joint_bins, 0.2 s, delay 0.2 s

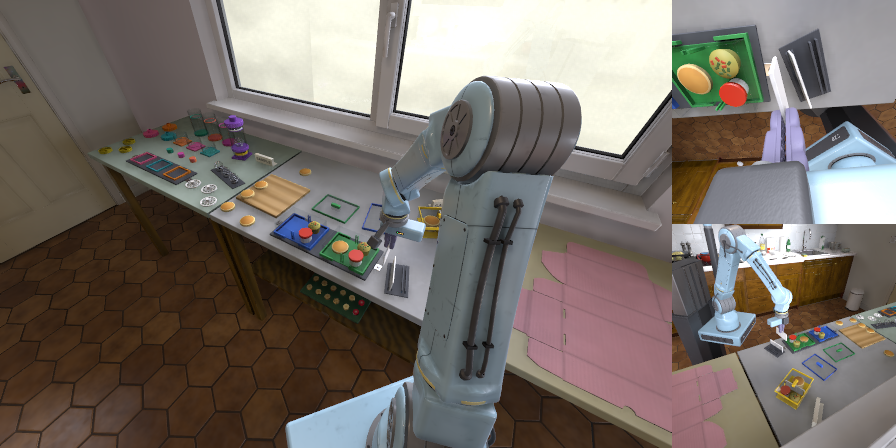R joints 30 21 15 119 -22 46 21, 462 -136 931, 2 -2 -100, -67 -74 0, 2. Torso joints 467. Base. Head -18 42. Camera 20 159 1461, 71 -23 -67, -31 -95 0

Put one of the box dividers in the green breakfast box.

108 139 123 111 122 134 151 0 128 128 128 128 128 128
